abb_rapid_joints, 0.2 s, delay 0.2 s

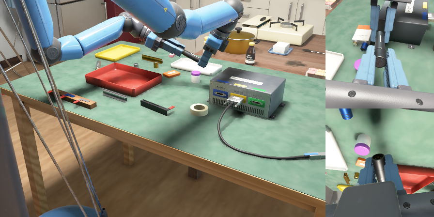R joints -15 46 47 26 -94 68, 634 35 105, -13 42 -90, -79 -59 -16, 19. L joints 6 2 102 55 -66 105, 577 102 142, 60 -69 -41, -80 -56 -23, 19. Torso joints 648. Base. Camera -174 -927 541, 49 75 -45, 84 -55 0
T_ROB_R: MoveAbsJ [-15.0,45.7,47.3,26.5,-93.8,67.8], vmax, fine, tool0;
T_ROB_R: g_MoveTo 18.9;
T_ROB_L: MoveAbsJ [6.3,1.8,102.4,55.2,-66.1,105.0], vmax, fine, tool0;
T_ROB_L: g_MoveTo 18.9;
Set_torso [648.1];
Set_base [0.0,0.0,0.0];

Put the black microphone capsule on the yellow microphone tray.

T_ROB_R: MoveAbsJ [-15.0,45.7,47.4,26.5,-93.8,67.8], vmax, fine, tool0;
T_ROB_R: g_MoveTo 0.0;
T_ROB_L: MoveAbsJ [6.9,1.5,103.1,55.3,-66.8,148.2], vmax, fine, tool0;
T_ROB_L: g_MoveTo 0.0;
Set_base [0.1,0.2,0.0];
